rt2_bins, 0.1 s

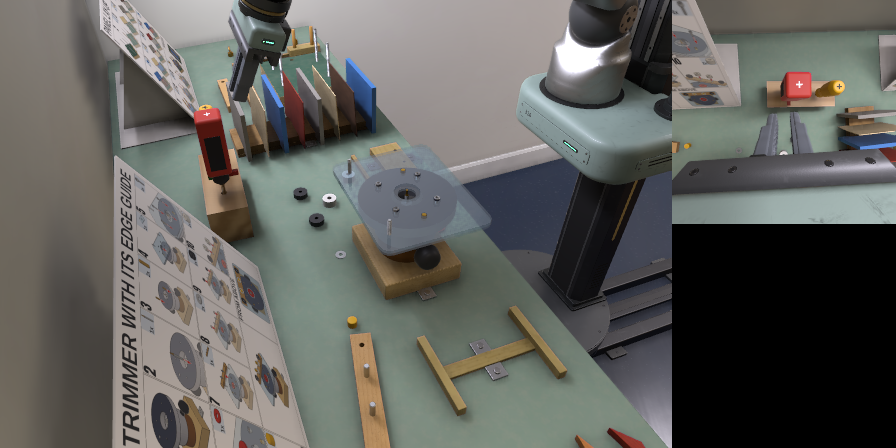R 746 57 274, 38 -13 -92, 0 -99 14, 15. Base. Camera 837 805 641, -22 -72 -66, -94 33 -5

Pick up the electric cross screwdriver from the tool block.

0 133 121 125 136 126 122 221 128 128 128
